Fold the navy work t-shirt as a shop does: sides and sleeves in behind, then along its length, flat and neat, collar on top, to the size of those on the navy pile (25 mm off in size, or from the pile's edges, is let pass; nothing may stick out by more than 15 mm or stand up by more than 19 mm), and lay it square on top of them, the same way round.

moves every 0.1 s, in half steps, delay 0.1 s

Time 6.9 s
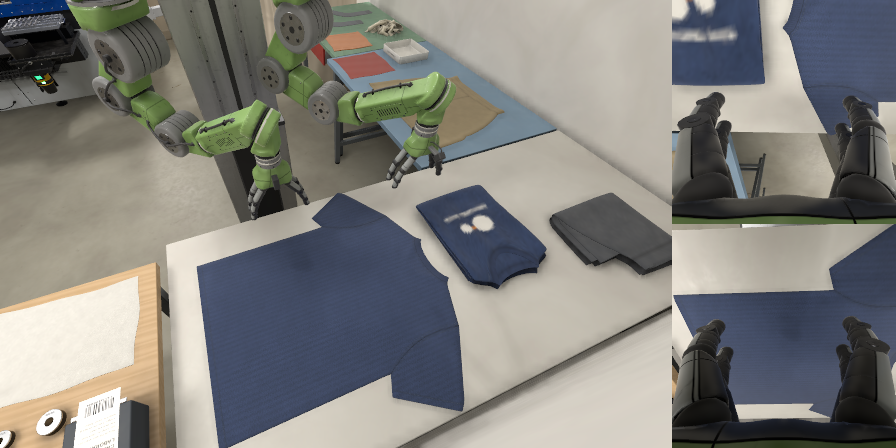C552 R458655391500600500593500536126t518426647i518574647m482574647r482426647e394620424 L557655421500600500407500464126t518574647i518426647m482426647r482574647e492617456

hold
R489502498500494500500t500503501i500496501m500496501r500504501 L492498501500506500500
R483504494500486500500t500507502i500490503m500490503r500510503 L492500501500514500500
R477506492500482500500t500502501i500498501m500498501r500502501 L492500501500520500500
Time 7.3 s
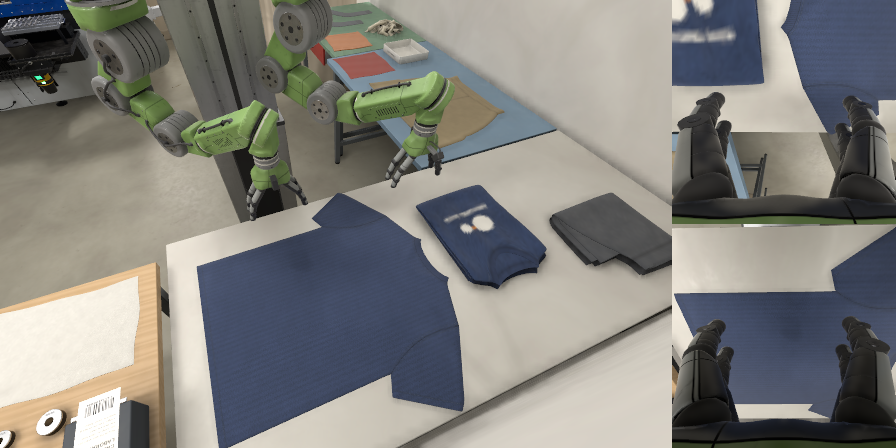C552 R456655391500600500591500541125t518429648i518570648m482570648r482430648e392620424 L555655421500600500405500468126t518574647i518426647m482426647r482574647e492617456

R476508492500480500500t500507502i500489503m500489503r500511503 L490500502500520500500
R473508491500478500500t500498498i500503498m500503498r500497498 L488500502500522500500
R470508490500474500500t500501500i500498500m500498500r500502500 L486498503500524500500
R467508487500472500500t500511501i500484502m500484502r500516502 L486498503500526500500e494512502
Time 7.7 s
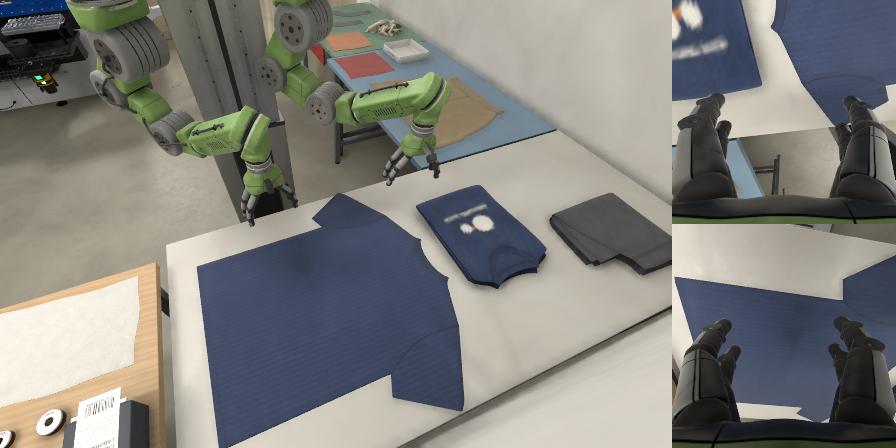C552 R451657389500600500583500555120t518431648i518567648m482567648r482433648e389620426 L553655421500600500401500484126t518574647i518426647m482426647r482574647e490618457

R464512486498472501500t500503499i500500498m500500498r500500498 L486500501500528500500
R464512486498470501500t500502499i500502498m500502498r500498498 L486502501500530500500
R464510486500468500500t500499498i500506497m500506497r500494497 L484500502500532500500
R462512485500468500500 L484500502500534500500
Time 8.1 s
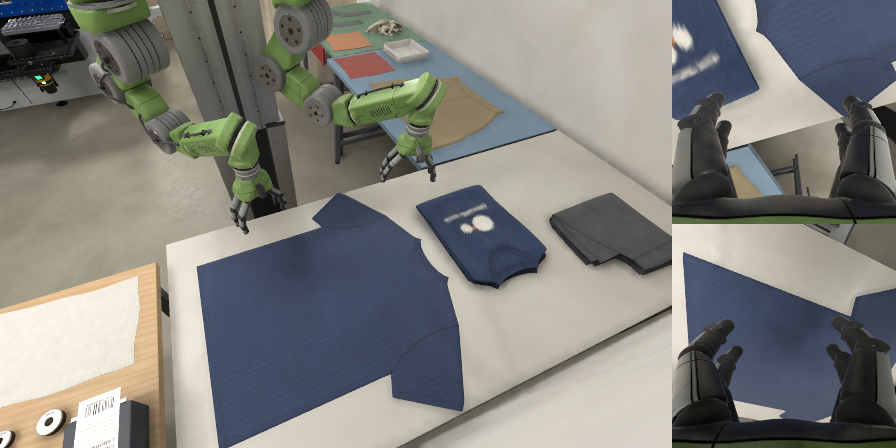C552 R444659385500600500569500572112t518436647i518564647m482564647r482436647e385621429 L551655421500600500400500506126t518574647i518426647m482426647r482574647e488620458

R459512484500466500500t500508501i500488502m500488502r500512502 L484500502500532500500
R457514484500464500500t500502499i500500499m500500499r500500499 L488500502500524500500
R460512486498468501500t500502499i500498499m500498499r500502499 L494500502500512500500
R476508492498480501500t500503500i500495500m500495500r500505500 L496500501
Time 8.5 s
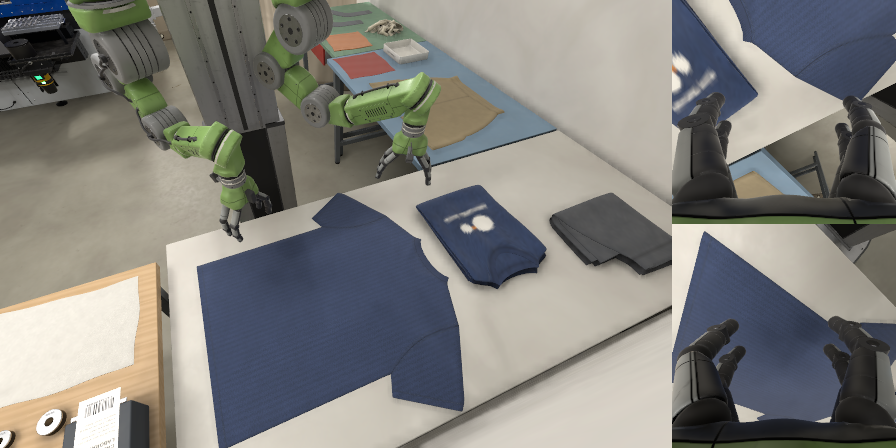C552 R435662382500600500549500587103t518441647i518560647m482560647r482440647e381620433 L548656422500600500403500523126t518574647i518426647m482426647r482574647e487621458

Rt500517501i500474501m500474501r500526501
R498500501t500500501i500498500m500498500r500502500
R498500501t500495499i500506498m500506498r500494498
Ri500514498m500514498r500486498
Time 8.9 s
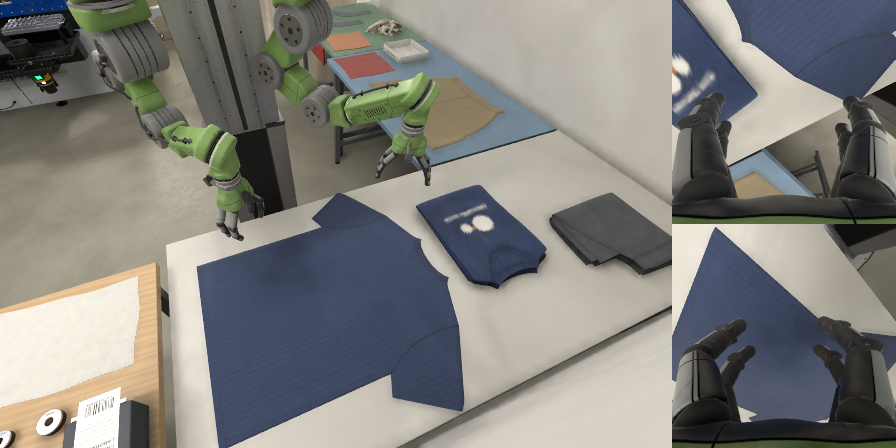C552 R434662381500600500546500589090t518445648i518551648m482551648r482449648e381620433 L548656422500600500403500523126t518574647i518426647m482426647r482574647e487621458

Rt500496499
hold
L499498503
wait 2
L498498501
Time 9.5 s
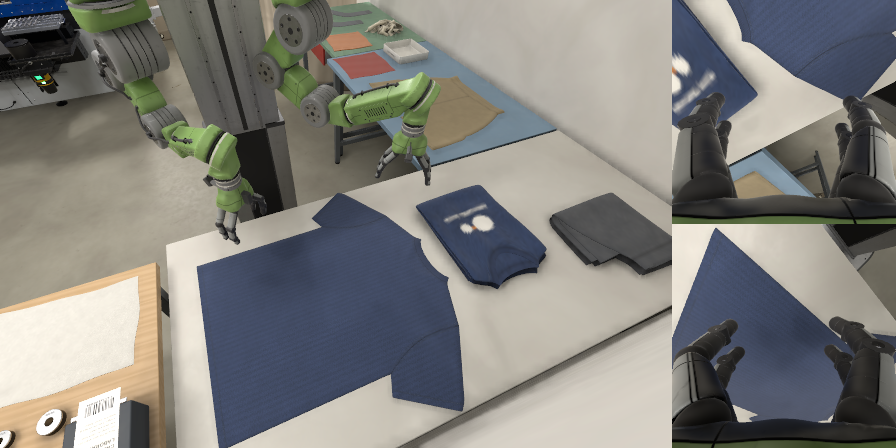C552 R434663381500600500546500589102t518441647i518558647m482558647r482442647e381620433 L548655422500600500403500523126t518574647i518426647m482426647r482574647e487621458

hold
R496500501 B496498500
B486492500
B473484500
B500500500
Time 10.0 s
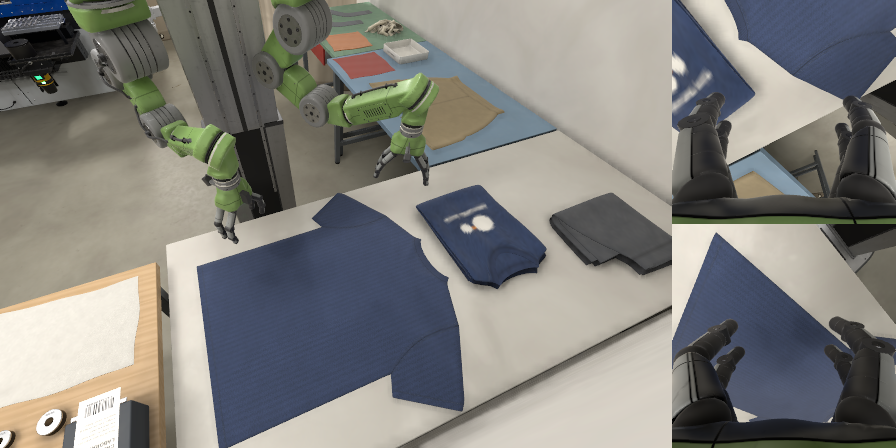C552 R431663384499600500546500589102t518441647i518558647m482558647r482442647e375620437 L545656424499600501403499523126t518574647i518426647m482426647r482574647e481621463

hold
hold
hold
hold
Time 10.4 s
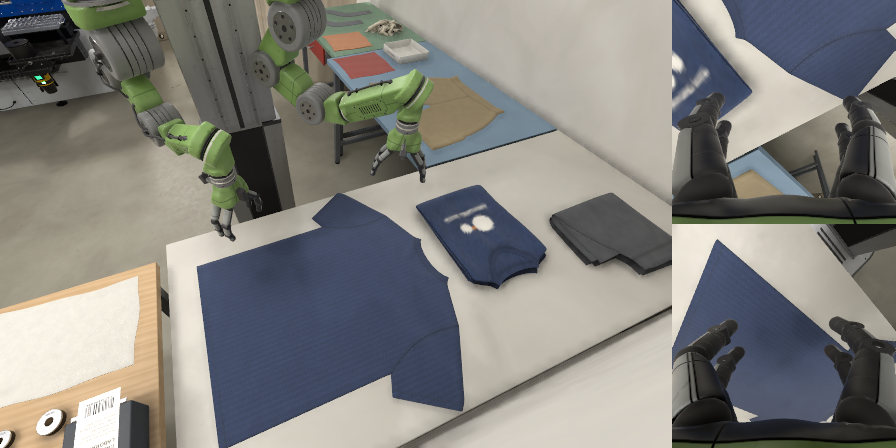C552 R432663383500600500546500589102t518441647i518558647m482558647r482442647e378620435 L547656423500600501403500523126t518574647i518426647m482426647r482574647e485621460

hold
hold
hold
hold
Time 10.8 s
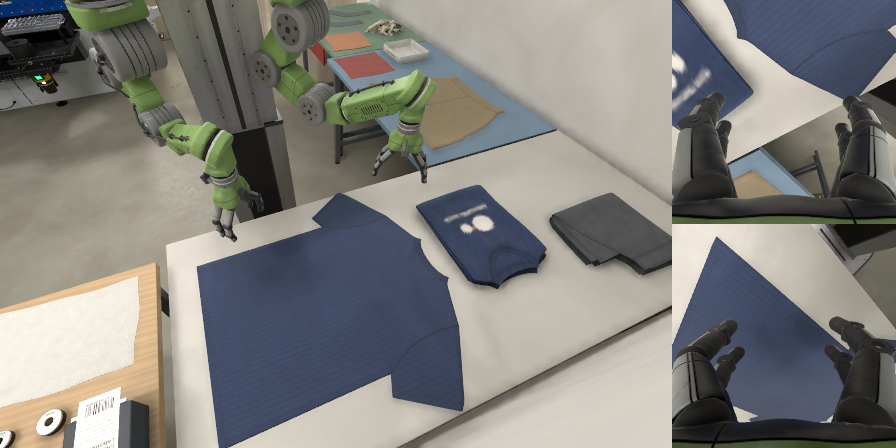C552 R431662384500600499546500589102t518441647i518558647m482558647r482442647e378620435 L545655424501600500403501523126t518574647i518426647m482426647r482574647e484621460

hold
hold
hold
hold
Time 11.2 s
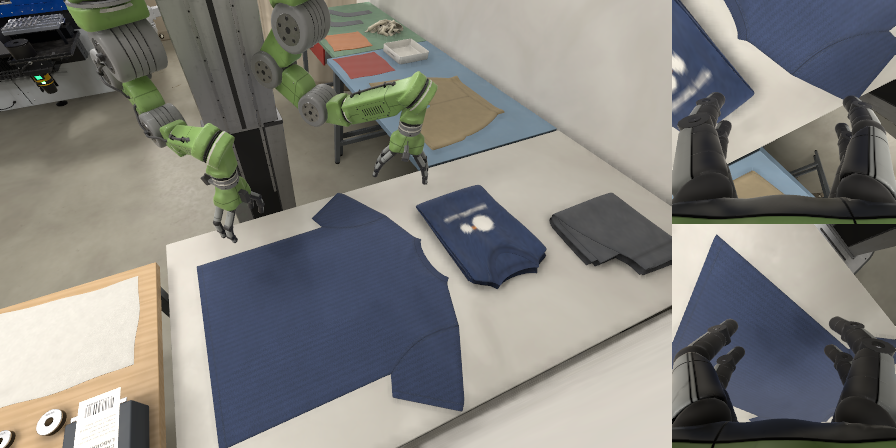C552 R433663383500600500546500589102t518441647i518558647m482558647r482442647e378620435 L547656423500600501403500523126t518574647i518426647m482426647r482574647e485621460

hold
hold
R497500499t500502500i500499500m500499500r500501500 L498500501t500499500i500501500m500501500r500499500
R495504493500496500500t500505501i500496501m500496501r500504501 L499510498500504500500t500497501i500504502m500504502r500496502
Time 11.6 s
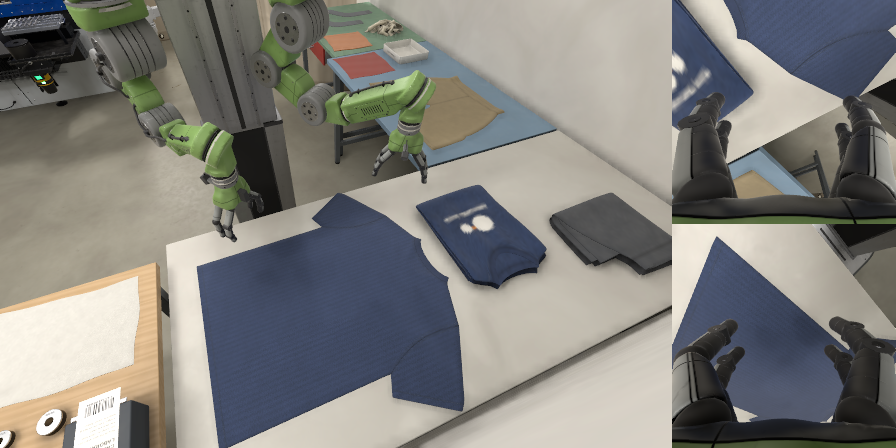C552 R432663383500600500546500589101t518441647i518558647m482558647r482442647e378620435 L546655424500600500403500523126t518574647i518426647m482426647r482574647e485621460

R489506487500492500500t500509500i500489501m500489501r500510501 L497522499500510500500t500492503i500512504m500512504r500488504
R483508483500490500500t500501500i500498500m500498500r500502500e503510501 L496528500500512500500t500497500i500503500m500503500r500497500e498512501
R480508482500488500500t500506500i500490500m500490500r500510500e504514500 L494530500500514500500t500493502i500512503m500512503r500488503e494502502
R478510481500486500500t500497499i500502499m500502499r500499499 L490532502500516500500t500503498i500495497m500495497r500505497
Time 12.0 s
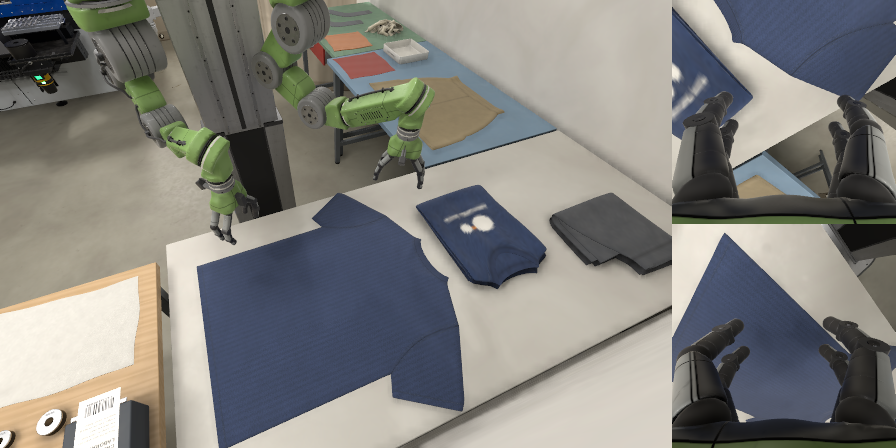C552 R429664380500600500540500592089t518447647i518552647m482552647r482448647e379622435 L546661423500600501405500531118t518568648i518434649m482434649r482566649e484623461

R477512479500484500500t500501500i500496500m500496500r500504500 L488534502499516498500t500499499i500499498m500499498r500501498
R476514477498484501500t500509500i500485499m500485499r500515499 L489536500499518498500t500499498i500497497m500497497r500503497
R478514476498484501500t500504500i500499500m500499500r500501500 L487538501500520500500t500496499i500504499m500504499r500496499
R477516475500482500500t500505500i500495500m500495500r500505500 L486540501500520500500t500495499
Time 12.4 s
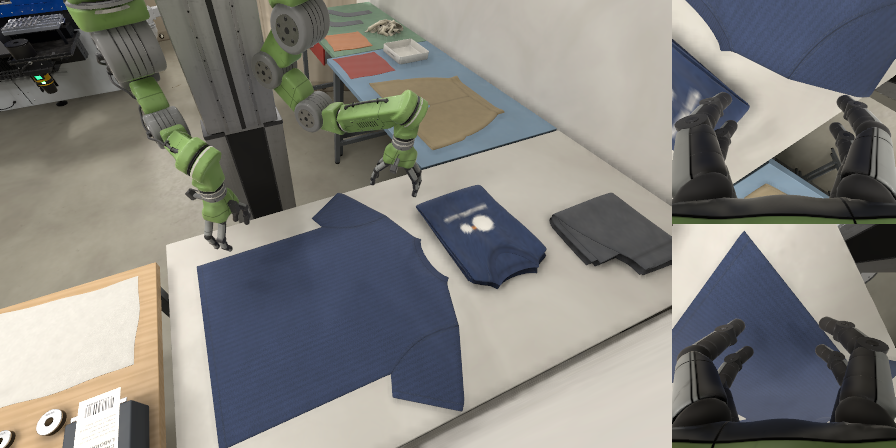C552 R424667375500600500529500596072t518453647i518542647m482542647r482458647e380623435 L543669423500600501410500544115t518566647i518434647m482434647r482566647e481628462

R475518475500482500500i500505500m500505500r500495500 L484538502500520500500t500495500i500506500m500506500r500494500
R475520475498480501500t500501500 L480538504498522501500
R478520476498480501500i500500499m500500499r500500499 L478536504498524501500t500495500i500506500m500506500r500494500
R478522476500480500500t500501500i500497500m500497500r500503500 L476536505500524500500t500491500
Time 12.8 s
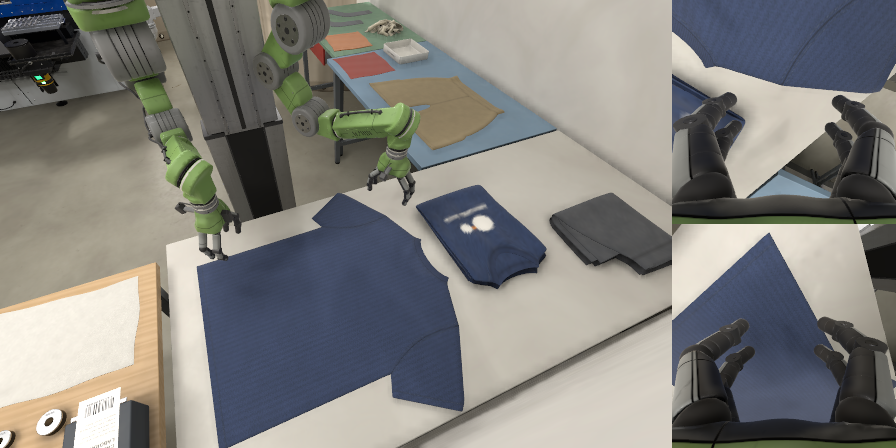C552 R419672369500600500515500599076t518453647i518546647m482546647r482454647e381623435 L540677423500600500418500558104t518560647i518440647m482440647r482560647e477634464

R478522476500480500500t500507499i500488499m500488499r500512499 L474534504500522500500t500491500i500506500m500506500r500494500
R481524478498478501500t500505500i500497500m500497500r500503500 L470532505500522500500t500492500i500509500m500509500r500491500
R481526479497478499500t500508499i500489499m500489499r500511499 L470528505500524500500t500494500i500506500m500506500r500494500
R484526481497480499500t500502500i500501500m500501500r500499500 L469526508500524500500t500495500i500509500m500509500r500491500
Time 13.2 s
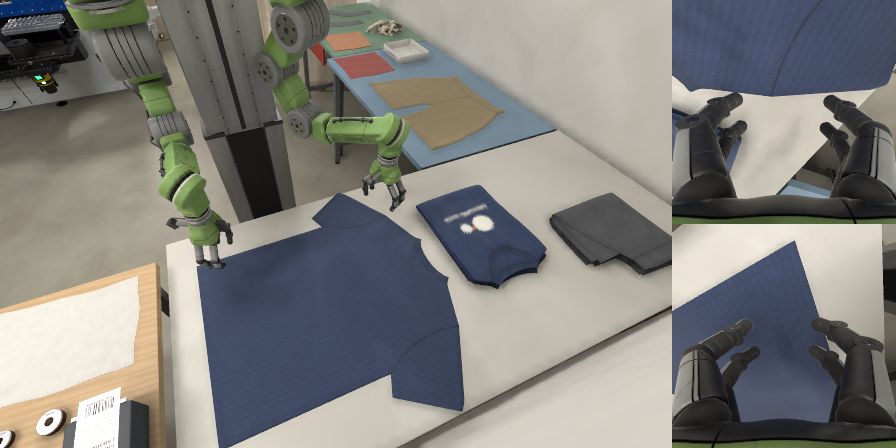C552 R415677364500600500499500600063t518459646i518538646m482538646r482462646e382625433 L534684424500600500429500571085t518550647i518449647m482449647r482551647e472637468

R485526482500480500500t500504500i500493500m500493500r500507500 L469524508500524500500t500495500
R498500501500500500500t500501501i500502501m500502501r500498501 L498500501500500500500t500495500
Lt500494500i500505500m500505500r500495500
R505490507 Lt500501500i500505500m500505500r500495500
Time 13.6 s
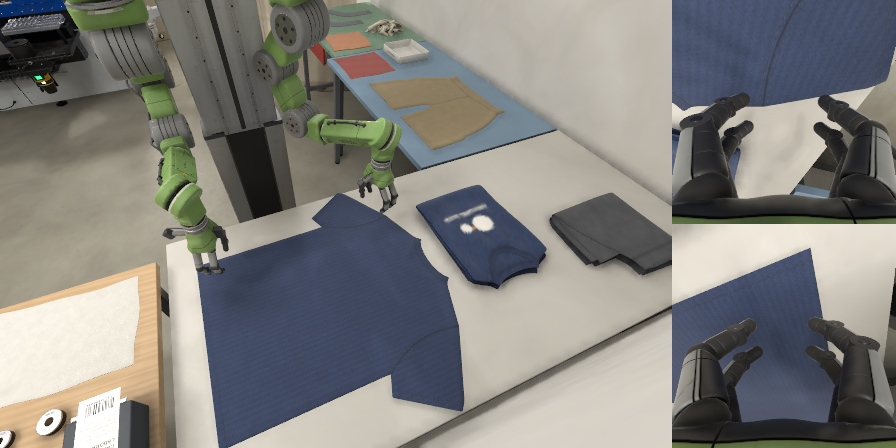C552 R414678363501600500495500600058t518462647i518536647m482536647r482464647e383625433 L532685425500600500433500574073t518544647i518455647m482455647r482545647e471638469

Ri500501500m500501500r500499500 L501500502t500501500
Lt500498500r500497500
R498500501t500501500r500501500 Lt500487499i500515498m500515498r500485498
R496502500500498500500 L495498498500502500500t500499500i500499500m500499500r500501500
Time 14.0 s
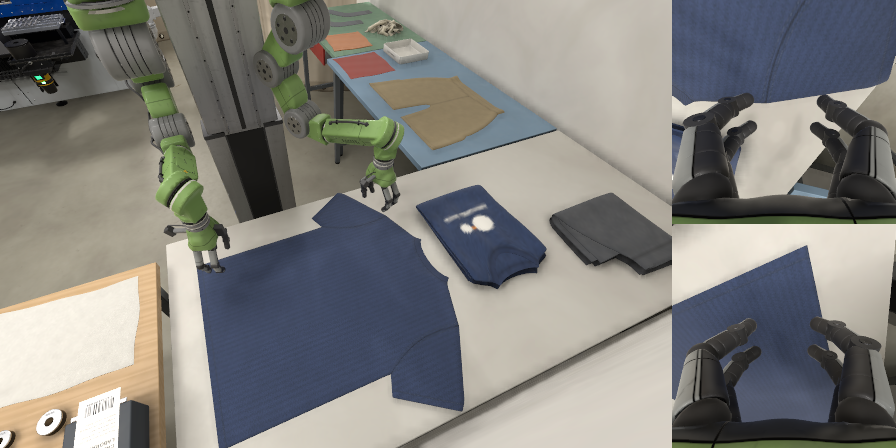C552 R415678363500600500495500600059t518462647i518537647m482537647r482463647e383625433 L532685425500600500433500574063t518540647i518461647m482461647r482539647e471638469

R492504501500496500500i500499500m500499500 L489500494500506500500t500500501i500499500m500499500r500501500
R486508503500492500500t500501500 L483502489500508500500t500505501i500493501m500493501r500507501
R484510502500490500500 L480504488500510500500t500499500i500499500m500499500r500501500
R482510503500490500500t500503499i500496499m500496499r500504499 L477502485500512500500
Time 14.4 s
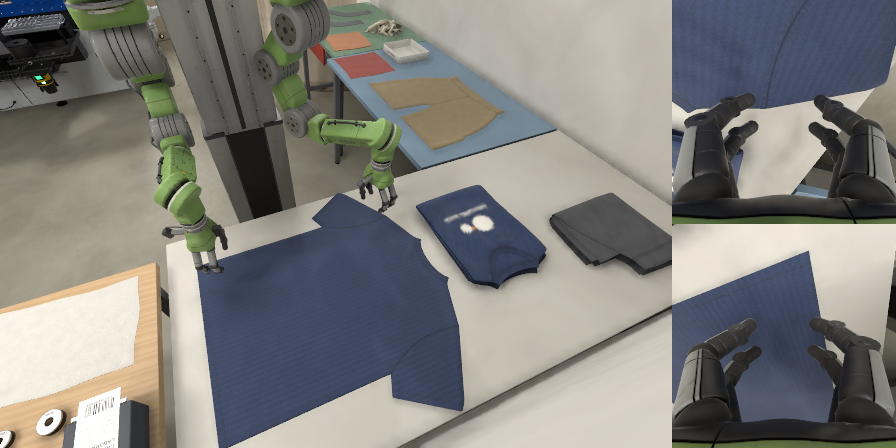C552 R412680363500600500490500600057t518463647i518537647m482537647r482463647e382626434 L529686423500600500437500577065t518541647i518460647m482460647r482540647e470638470

R480510504500488500500t500507498i500491498m500491498r500510498 L475502484498514501500t500500499
R477512502500488500500t500503500i500497500m500497500r500503500e496510512 L473502485498514501500t500499500i500502500m500502500r500498500e495508508
R498500501500500500500t500500501i500500501m500500501e500500500 L498500501500500500500t500494499i500508499m500508499r500491499
R509494501t500501500i500499500m500499500r500501500 Lt500488499i500516498m500516498r500484498
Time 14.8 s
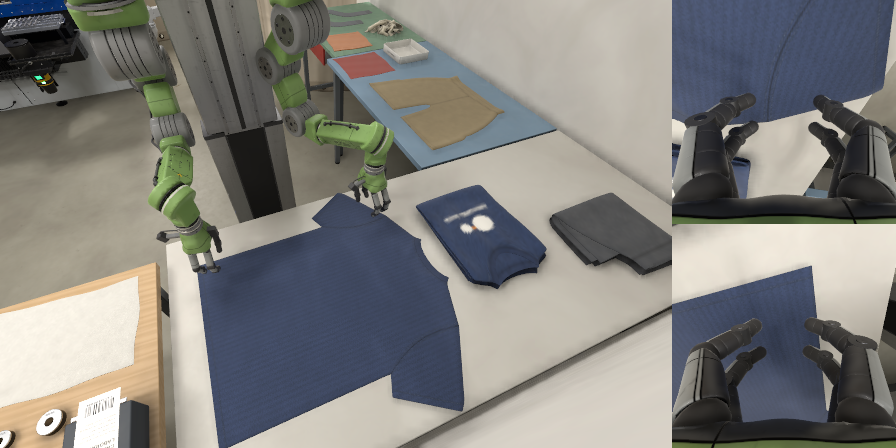C552 R409682364501600501485499599049t518467647i518532646m482532646r482468646e382626435 L526686420500600500442500581060t518538647i518462647m482462647r482538647e470639471

Rt500504499i500495499m500495499r500504499 Lt500485497i500520496m500520496r500480496
Rt500504499i500495499m500495499 L501500502t500487497i500518496m500518496r500483496
Rr500503500 Li500511498m500511498r500490498
Rt500498501i500503501m500503501r500497501 Lt500507502i500489503m500489503r500511503
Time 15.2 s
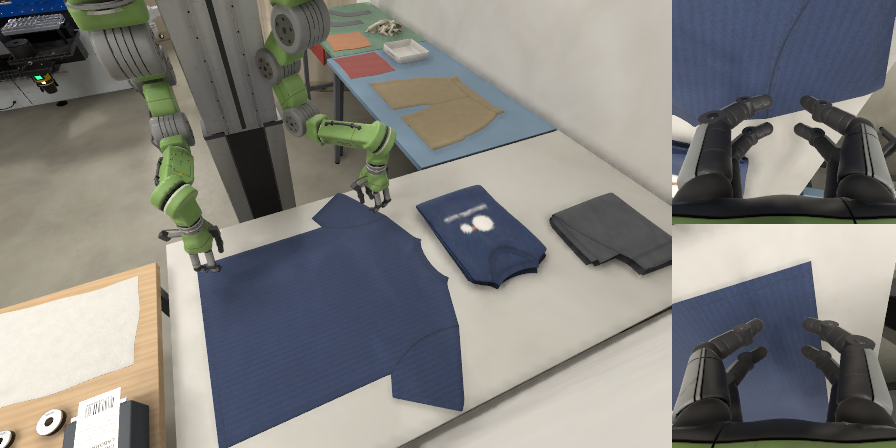C552 R410681364500600501486500599041t518471646i518528646m482528646r482472645e382626435 L527686421500600500440500580024t518522643i518483643m482483643r482517643e470638471

Rt500496501i500505501m500505501r500495501 Lt500512503i500483504m500483504r500517504
Lt500512503i500483503m500483503r500517503
Rt500498500 Lr500509501
hold
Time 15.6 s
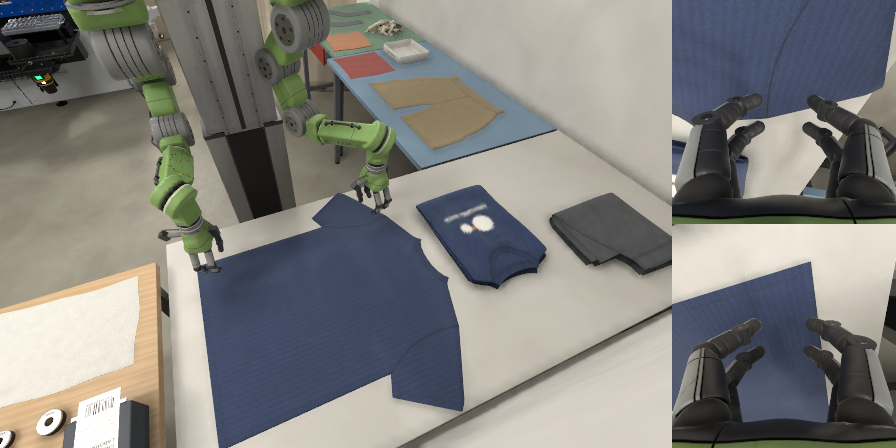C552 R410681364500600500486500599049t518467647i518532647m482532647r482468646e382626435 L527686421500600500441500580052t518535647i518466647m482466647r482534647e470638471

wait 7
Ri500499500m500499500 L500500500t500499500i500501500m500501500r500499500
R496502501500498500500t500502500i500497500m500497500r500503500 L501500491500502500500
R492504501500496500500t500507498i500490498m500490498r500510498 L504500481500504500500t500492498i500511498m500511498r500489498
R488506502500494500500t500502500i500497500m500497500r500503500 L502500473500508500500t500498500i500502500m500502500r500498500
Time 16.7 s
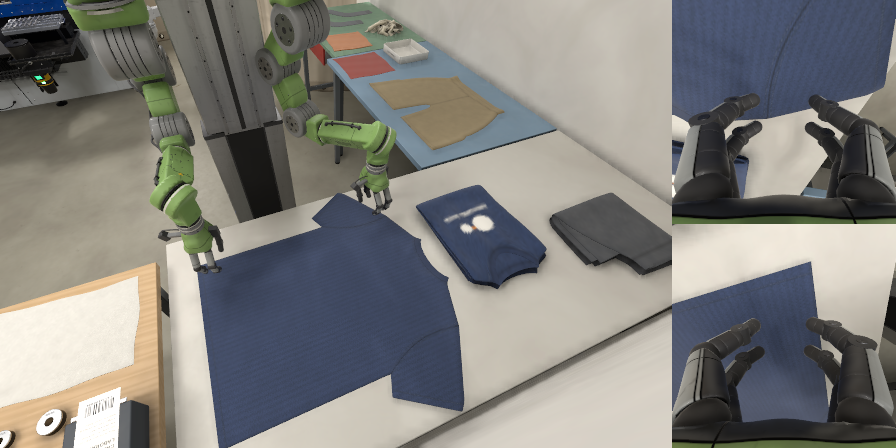C552 R410681364500600501485500599048t518468647i518531647m482531647r482468646e382626435 L527686419500600500441500581052t518534647i518466646m482466646r482534647e471638470

R488508502500492500500i500501500m500501500r500499500 L502502471500508500500t500494499i500508499m500508499r500492499
R486510503500492500500 L502500467500510500500t500501501i500498501m500498501r500502501
R484510502500492500500 L500500468498510501500
R484510502498490501500 L498502467498510501500
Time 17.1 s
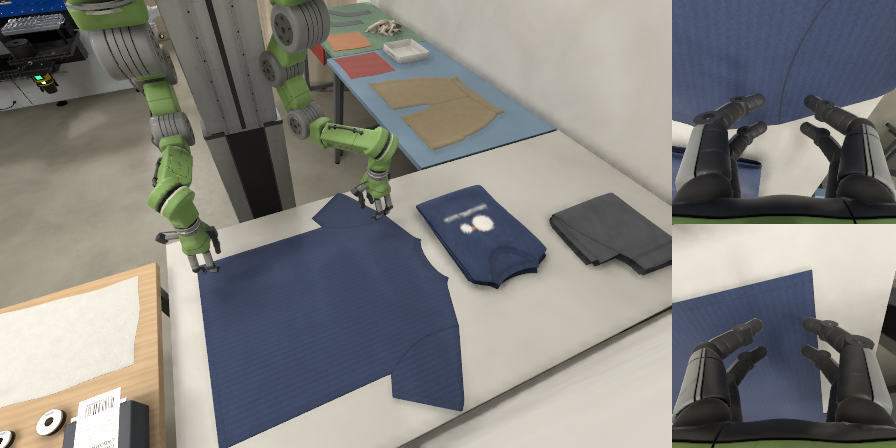C552 R407683364500600501480499598044t518469646i518530646m482530646r482470646e382626436 L528686413500600501447499585042t518530646i518471646m482471646r482529646e475638466

R483512505498490501500 L496502467500510500500
R483512505500490500500 L492502469499512498500
R484512502500490500500 L490502469497512499500
R484510502500490500500 L487502473498510501500
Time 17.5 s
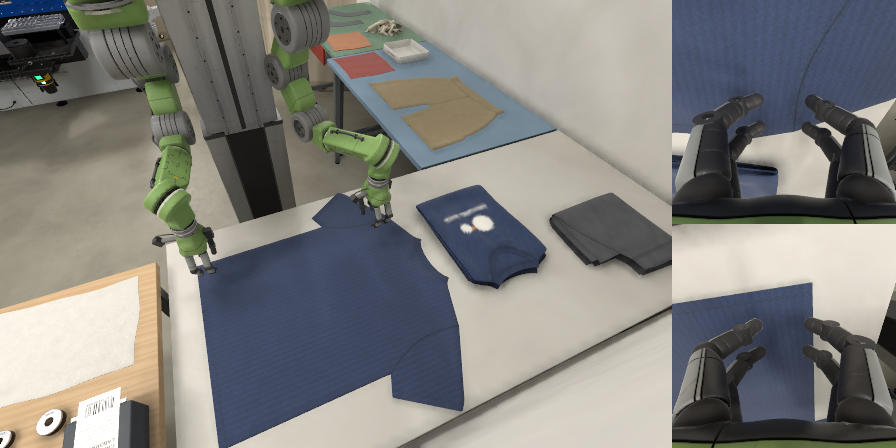C552 R404686365500600500473500596045t518469647i518530646m482530646r482469646e382626438 L527687406500600500454500589045t518531647i518469647m482469647r482531647e478639463

R484510502498492501500 L485502478498510501500
R484510502498492501500 L485502482500510500500
R486510503500492500500 L485502484500508500500
R489508504500494500500 L487500488500508500500
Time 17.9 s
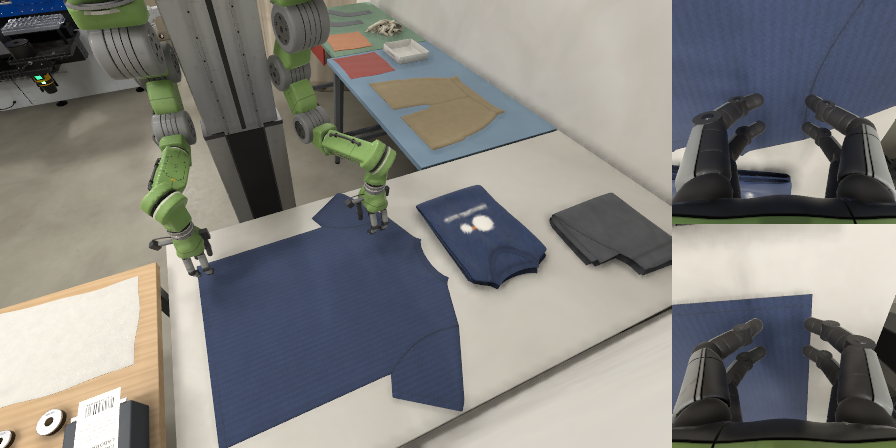C552 R400688365500600500466500594045t518469647i518530646m482530646r482469646e382627440 L524688401500600500460500592045t518531647i518469647m482469647r482531647e479639462

R488506502500496500500 L487500490498506501500
R501500502500500500500 L498498501500500500500
R499500503 L498500501
hold
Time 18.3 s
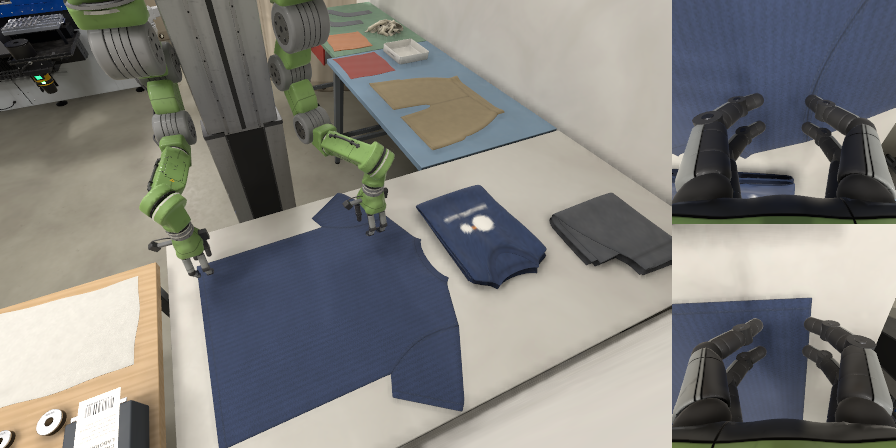C552 R400689365500600500465500594045t518469647i518530646m482530646r482469646e382627440 L523688400500600500461500592045t518531647i518469647m482469647r482531647e479639462

hold
hold
hold
Re500522500 Le500498500
hold
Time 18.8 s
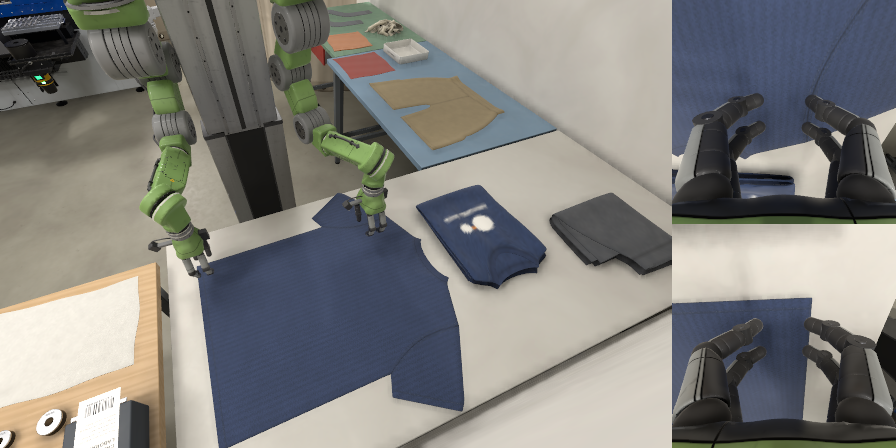C552 R400689365500600500465500594045t518469647i518530646m482530646r482469646e382627440 L523688400500600500461500592045t518531647i518469647m482469647r482531647e479639462

hold
hold
hold
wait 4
R505500492e503490490 Le499488503
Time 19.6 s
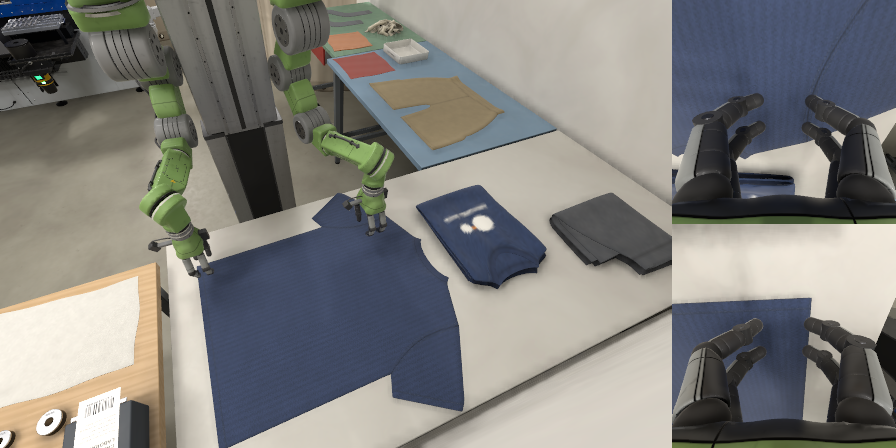C552 R400689365500600500465500594045t518469647i518530646m482530646r482469646e382629440 L523688400500600500461500592045t518531647i518469647m482469647r482531647e479639462

R510500481e505492479
R513502473
R514506471500498500500
R517504467
